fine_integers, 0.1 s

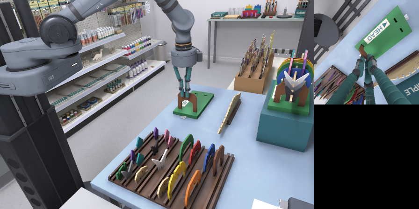R 565 262 903, 1 1 -100, 23 97 1, 11. Base. Camera 741 -570 1342, -31 81 -49, 95 30 -9
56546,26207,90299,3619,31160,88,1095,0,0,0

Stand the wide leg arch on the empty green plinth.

56546,26207,89899,3622,31153,99,0,0,0,0
